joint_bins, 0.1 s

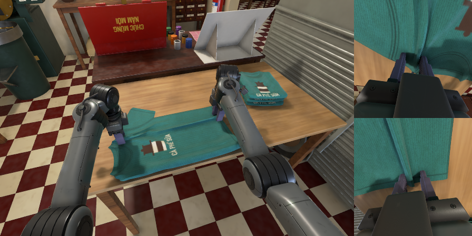R joints 66 8 -3 40 19 -107 -115, 708 -349 795, 0 0 -100, 100 0 0, 32. L joints 68 -12 1 34 -24 -104 -56, 701 79 794, 0 0 -100, -100 0 0, 33. Torso joints 201. Base. Head -16 46. Camera 238 -23 1336, 67 -19 -72, -28 -96 0

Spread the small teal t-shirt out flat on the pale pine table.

127 128 128 130 128 127 128 77 127 128 128 130 128 127 129 76 128 128 128 128 128 128
